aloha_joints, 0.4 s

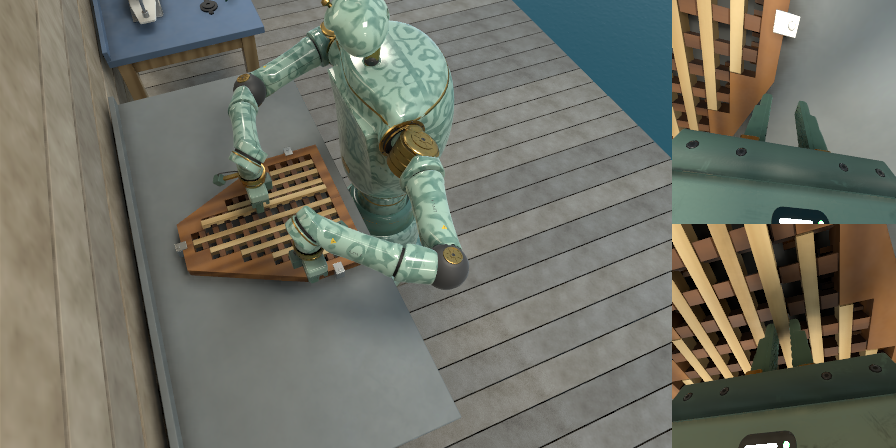R joints 91 -8 -76 75 120 -127 -55, 468 109 56, 2 1 -100, 1 -100 -1, 15. L joints 122 79 -102 121 137 -117 81, 406 375 104, 0 0 -100, 0 100 0, 30. Torso joints 259. Base. Camera 526 813 1080, -20 -48 -86, -93 37 1
[2.131, 1.384, -1.786, 2.111, 2.387, -2.042, 1.409, 0.27, 1.589, -0.148, -1.329, 1.310, 2.092, -2.212, -0.956, 0.14, 0.259, 0.000, 0.000, 0.000]

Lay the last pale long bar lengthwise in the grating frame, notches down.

[2.131, 1.384, -1.786, 2.111, 2.387, -2.042, 1.409, 0.27, 1.579, -0.145, -1.336, 1.317, 2.090, -2.208, -0.953, 0.00, 0.259, 0.000, 0.000, 0.000]
